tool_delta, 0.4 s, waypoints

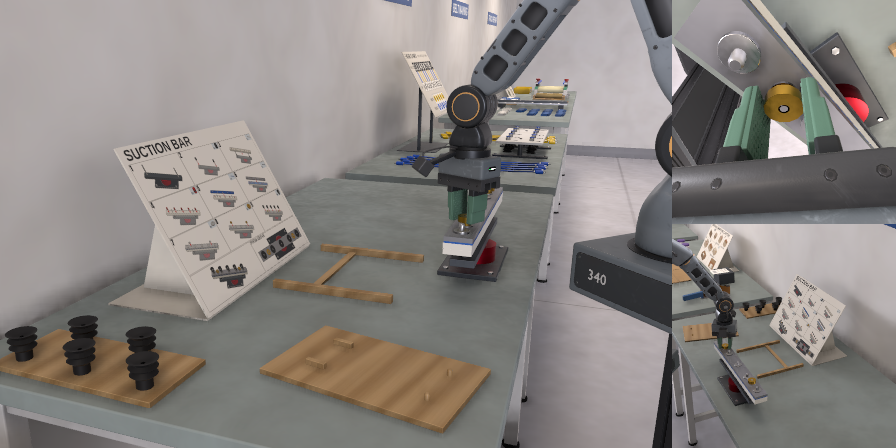R 229 282 1089, 0 100 0, -64 0 77, 29. Base. Camera 416, 0 27 96, 100 0 0

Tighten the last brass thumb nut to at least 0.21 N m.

R501501500500500597490 B500500500
